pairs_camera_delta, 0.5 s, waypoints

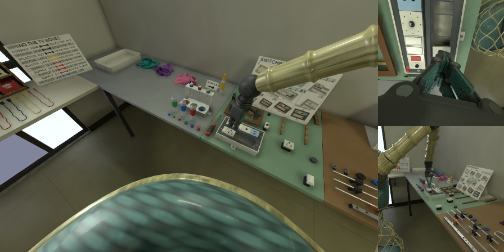R 229 -1 651, -1 63 78, -72 53 -44, 0. Base. Camera 602, 0 -63 -77

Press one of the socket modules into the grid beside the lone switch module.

position x=-18 y=-9 z=+7 rotation rx=-0.2 ry=+31.2 rz=+37.4 | base forward=+0 left=+0 turn_left=+0.0
